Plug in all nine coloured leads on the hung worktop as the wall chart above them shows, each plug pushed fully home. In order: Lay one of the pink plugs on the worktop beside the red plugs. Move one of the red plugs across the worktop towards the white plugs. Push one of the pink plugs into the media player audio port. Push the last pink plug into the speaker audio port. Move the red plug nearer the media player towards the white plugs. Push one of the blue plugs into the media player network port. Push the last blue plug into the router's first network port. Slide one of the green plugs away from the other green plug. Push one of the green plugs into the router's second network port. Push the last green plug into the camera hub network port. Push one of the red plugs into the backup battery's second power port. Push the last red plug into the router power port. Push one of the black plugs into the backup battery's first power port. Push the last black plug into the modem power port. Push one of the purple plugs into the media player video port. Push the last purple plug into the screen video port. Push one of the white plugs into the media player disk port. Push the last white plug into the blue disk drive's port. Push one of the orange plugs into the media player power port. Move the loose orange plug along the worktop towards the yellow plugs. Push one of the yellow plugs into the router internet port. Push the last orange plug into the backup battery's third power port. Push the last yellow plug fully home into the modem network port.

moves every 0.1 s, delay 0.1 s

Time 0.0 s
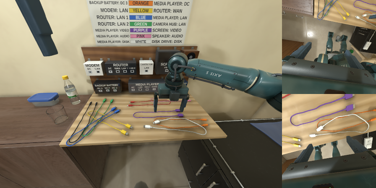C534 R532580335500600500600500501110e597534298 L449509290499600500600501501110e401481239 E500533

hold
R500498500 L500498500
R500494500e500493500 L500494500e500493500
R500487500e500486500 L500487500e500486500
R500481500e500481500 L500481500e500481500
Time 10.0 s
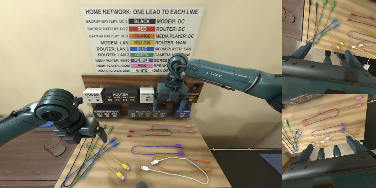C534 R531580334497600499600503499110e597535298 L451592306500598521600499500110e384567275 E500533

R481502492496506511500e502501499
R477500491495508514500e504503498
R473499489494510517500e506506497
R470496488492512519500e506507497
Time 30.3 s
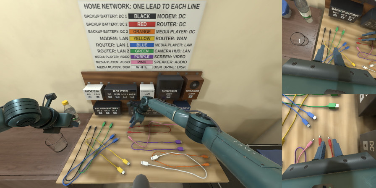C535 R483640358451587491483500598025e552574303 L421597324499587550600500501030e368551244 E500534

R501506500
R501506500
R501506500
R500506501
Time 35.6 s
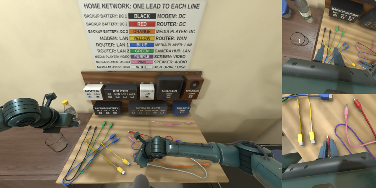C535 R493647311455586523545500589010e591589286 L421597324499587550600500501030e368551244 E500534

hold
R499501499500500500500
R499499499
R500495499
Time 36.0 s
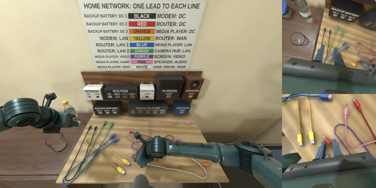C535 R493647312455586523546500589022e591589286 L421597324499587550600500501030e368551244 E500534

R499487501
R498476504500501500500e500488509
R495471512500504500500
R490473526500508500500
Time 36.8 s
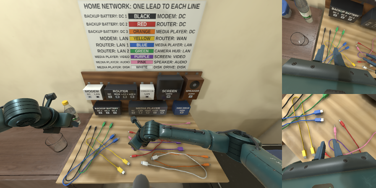C535 R488633326460586530559500581025e583585293 L421597324499587550600500501030e368551244 E500534

R492517524500507500500
R496517513500504500500
R499511506501502500500
R500505502
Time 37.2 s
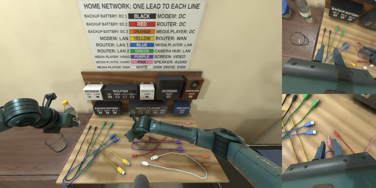C535 R484638337464587534568500573025e575586295 L421597324499587550600500501030e368551244 E500534

R500502500
hold
hold
hold
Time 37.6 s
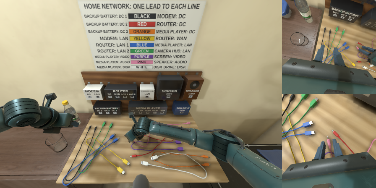C535 R484640338464586535568499573025e575587294 L421597324499587550600500501030e368551244 E500534

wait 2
R498503500500501500497
R497507500
R497512500
R499514500e498502499
R500512499
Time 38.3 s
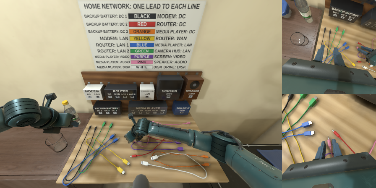C535 R483643338464586535569499572022e573588294 L421597324499587550600500501030e368551244 E500534

R500509500
R500507500
R500505500
R500503500
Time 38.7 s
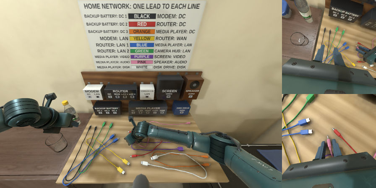C535 R483647338464586535569499572022e573589293 L421597324499587550600500501030e368551244 E500534

hold
R500503500499500500500
R500503500499500500478
hold
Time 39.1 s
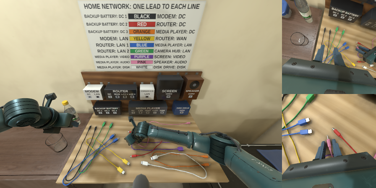C535 R483647338464586535569500573022e573589293 L421597324499587550600500501030e368551244 E500534

hold
hold
hold
hold
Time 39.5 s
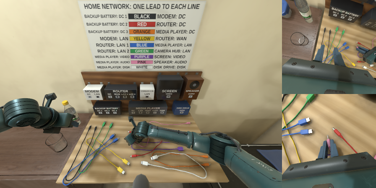C535 R482647337463586534569500573010e573589293 L421597324499587550600500501030e368551244 E500534

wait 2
R501497501
R501490501
R505477504500503500500
R513471508500507500500
R524476514500512500500
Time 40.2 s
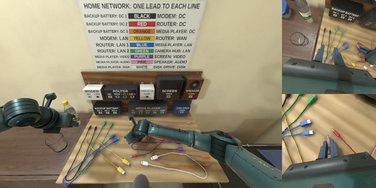C535 R483642338464587535570500571010e574588294 L421597324499587550600500501030e368551243 E500534

R532484520500516500500
R536491522500518500500
R536495522500519500500
R536497522500519500500e513496498
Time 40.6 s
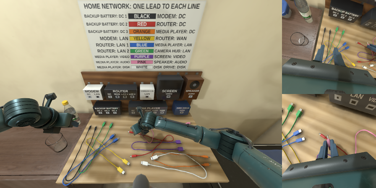C535 R496635346472587542584500555010e580585294 L421597324499587550600500501030e368551243 E500534

R537498522500519500500e512495498
R537497522501518500500e510496498
R538498522500519499500
R537498522500519499500
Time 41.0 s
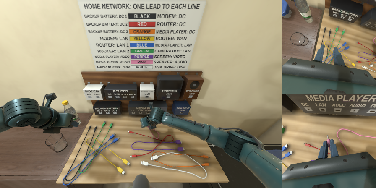C535 R511634355485586548595500530010e585584293 L421597324499587550600500501030e368551243 E500534

R534499524500517500500
R524503525500513500500
R513506525500509500500
R504507520501505500500
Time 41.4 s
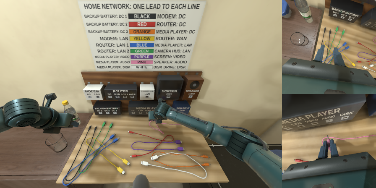C535 R525634365497587550600500506010e586583293 L421597324499587550600500501030e368551244 E500534

R502505514501502500500
R500503507
hold
R499500500500500500500
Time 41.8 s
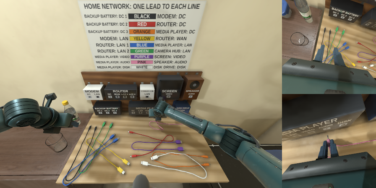C535 R526636372499586550600500501010e583583294 L421597324499587550600500501030e368551244 E500534

hold
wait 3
R500500501
R501500503
R501501505
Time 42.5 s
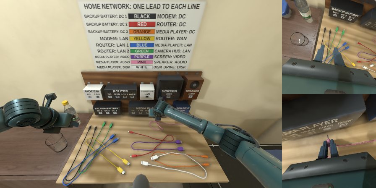C535 R526636372499586550600500501010e582583295 L421597324499587550600500501030e368551244 E500534

R501501506
R501501505
R501501505
R501501506
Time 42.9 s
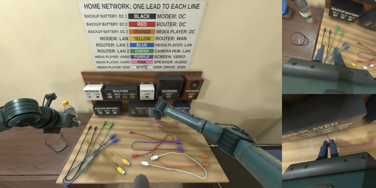C535 R526637374499586550600500501010e581583295 L421597324499587550600500501030e368551244 E500534

R500500506
R500500505
R500500505
R500500506
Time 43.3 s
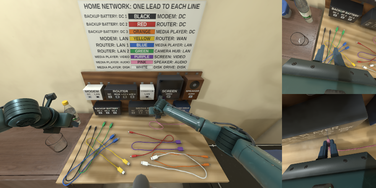C535 R526637377499586550600500501010e580582296 L421597324499587550600500501030e368551244 E500534

R500500506
R500499506
R500500507
R500500508
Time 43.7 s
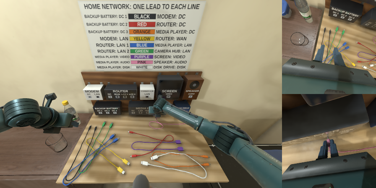C535 R526637379499587550600500501010e578582297 L421597324499587550600500501030e368551244 E500534

R500500508
R500500510
R500500512
R501500514
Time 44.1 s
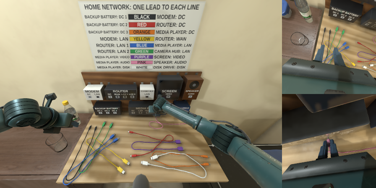C535 R526637380500587549600500501010e576582298 L421597324499586550600500501030e368551244 E500534

R500501502500500500500
R500501502502500500500
hold
hold
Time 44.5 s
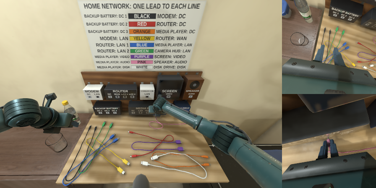C535 R526637379500587549600499501010e577582297 L421597324499587550600500501030e368551243 E500534

hold
hold
R500500503501500501500
R500500504503500501500
R500500506504500501500
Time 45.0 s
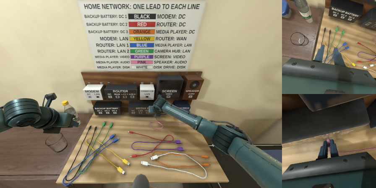C535 R526637379500587549600500501010e577582297 L421597324499587550600500501030e368551244 E500534

R500500507505500500500
R500500508505500500500
R500500508504500500500
R500500508504500500500
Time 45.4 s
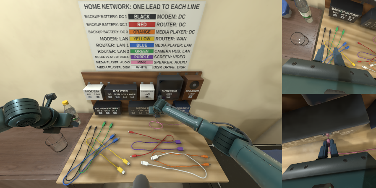C535 R526637380500585553600500501010e578583297 L421597324499587550600500501030e368551244 E500534

hold
R500500505503500500500
hold
hold
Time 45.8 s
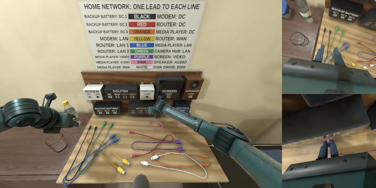C535 R526637381500583556600500501010e578583296 L421597324499587550600500501030e368551244 E500534

R500501501500500500500
hold
hold
hold
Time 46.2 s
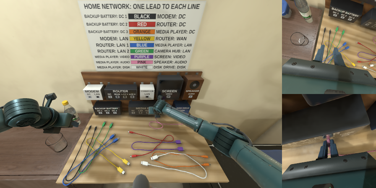C535 R526637381500583556600500501010e578583296 L421597324499587550600500501030e368551244 E500534

R500500500
hold
hold
hold
R500500500500500500512
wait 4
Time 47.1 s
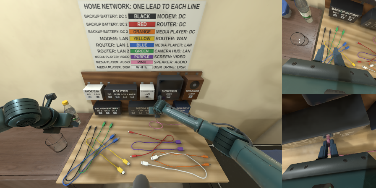C535 R526637380500583556600500501010e578583296 L421597324499587550600500501030e368551244 E500534

hold
hold
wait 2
R500497499
R501492496501500500500
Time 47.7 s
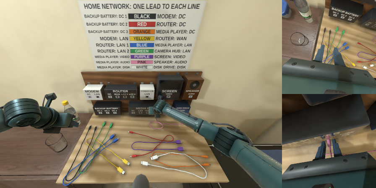C535 R526637380500583556600500501022e578583296 L421597324499587550600500501030e368551244 E500534

R501486486
R502483472501501500500
R508484468500506501500
R518487473499512501503
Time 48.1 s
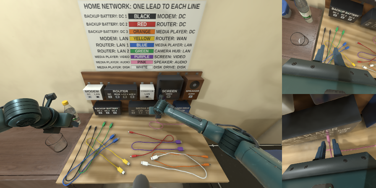C535 R527632374500582557600500501022e583583294 L421597324499587550600500501030e368551243 E500534

R524492481499517500500
R526496488499519500500
R527498493499520500500e505499498
R527498495499520500500
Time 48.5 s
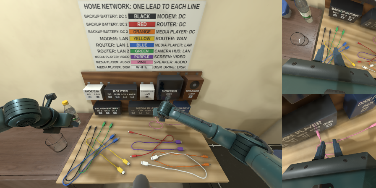C535 R536628366511583555598501479025e589585290 L421597324499587550600500501030e368551244 E500534

R527498496499519500500
R527499497498519500500
R527499498499519500500
R526500499499519500500
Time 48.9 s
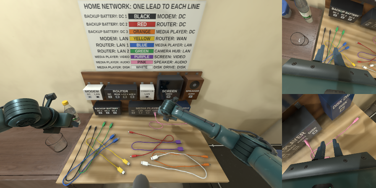C535 R547627364526584548588500452025e591584290 L421597324499587550600500501030e368551244 E500534

R526501500499520501500
R525501501499519501500
R526501502499519500500
R526501503499519500500
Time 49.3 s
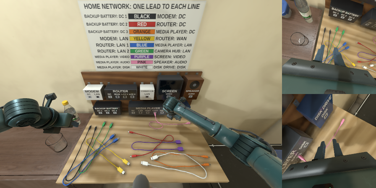C535 R557627364536585539573501432025e590585290 L421597324499587550600500501030e368551244 E500534

R525502504500519501500e497496505
R524502505500519501500e496495506
R524503506500519501500e493495507
R524504507500519501500
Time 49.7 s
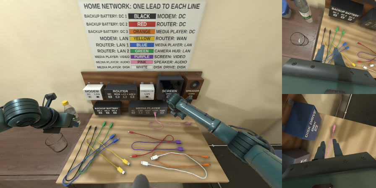C535 R569628366546585525548500412025e589583292 L421597324499587550600500501030e368551244 E500534

R525506507500519501500
R524509507500519501500
R523516504500518501500
R521521502500516500500
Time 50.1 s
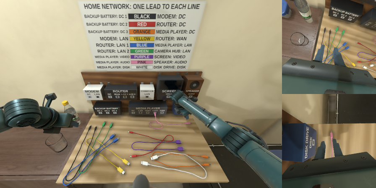C535 R580631369549586511521500402025e584582295 L421597324499587550600500501030e368551244 E500534

R517521500500513500500
R510515499500508500500
R504509498500504500500
hold
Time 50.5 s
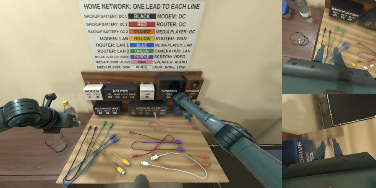C535 R587639369550586501503500400025e579581297 L421597324499587550600500501030e368551243 E500534

hold
hold
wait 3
R501502499500497500497
R501505499500493500500
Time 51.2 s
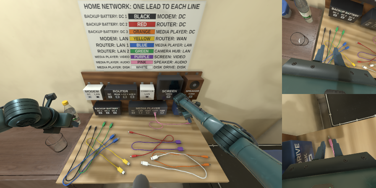C535 R587640369550586501501500400025e579581297 L421597324499587550600500501030e368551244 E500534

R501510498500493500500
R500514498500495500500
R500514499
R500512500
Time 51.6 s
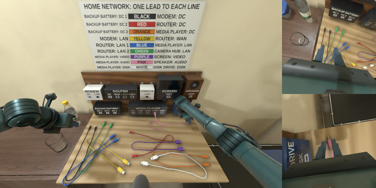C535 R587644368550586505510500400022e581584294 L421597324499587550600500501030e368551244 E500534

R499509500
R499507500
hold
hold
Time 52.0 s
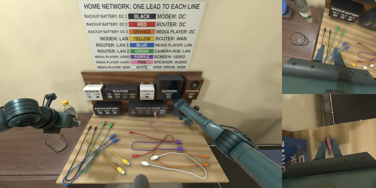C535 R587647368550586505510500401022e580585295 L421597324499587550600500501030e368551244 E500534

R500503500
R500503500500499501478
hold
hold
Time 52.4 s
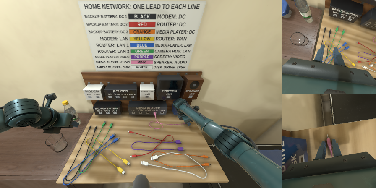C535 R587647368550586506511500401017e580585295 L421597324499587550600500501030e368551244 E500534

hold
hold
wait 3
R501497500
R501490500
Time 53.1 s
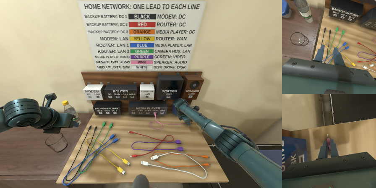C535 R587647368550587506511500401010e580585295 L421597324499587550600500501030e368551244 E500534

R501477500500496500500
R499468499500490500500e524494494
R500468496500485500500e530494490
R500473493500483500500
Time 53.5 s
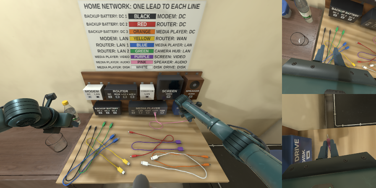C535 R587637368549587511521501402010e586584293 L421597324499587550600500501030e368551244 E500534

R500476490500481499500
R500478490500481499500
R499478491499481500500
R499480493499482500500
